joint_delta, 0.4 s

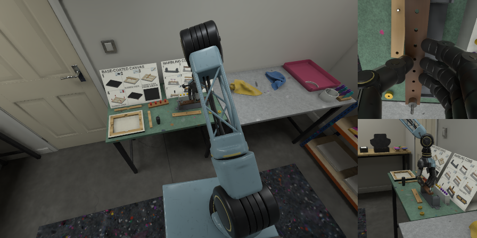R joints -9 55 -19 85 22 44 -23, 820 -41 118, -2 -1 -100, 100 8 -2, 8, tips 0 -18 176, 30 14 178, 0 14 178, -30 14 179. Torso joints 607. Camera 15 193 955, 60 -8 -80, -14 -99 0

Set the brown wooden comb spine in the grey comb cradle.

R503504501491500500500492t500516493i500491496m500491496r500491496
